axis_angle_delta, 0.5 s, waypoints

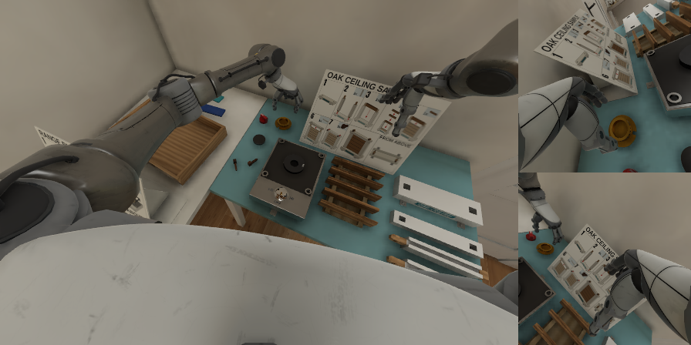R 541 -280 315, 0 0 -100, 100 0 0, 104, tips 9 -10 133, 25 112 135, 7 113 135, -11 113 131. L 742 3 112, -1 0 -100, -14 99 0, 75, tips 11 -5 134, 25 -96 136, 6 -97 135, -10 -44 72. Base. Head 10 62. Camera 120 9 665, 46 8 -88, 18 -98 0

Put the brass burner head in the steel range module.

right position: 0.0 0.1 0.0
left position: 0.9 -0.1 -8.2; rotation: 0.40 -0.73 -0.55 0.9; thumb: 0.0 0.0 0.0; middle: 0.0 0.0 0.0; ring: 0.0 0.0 0.0
base: 0.0 0.0 0.0
head: 0.1 0.0
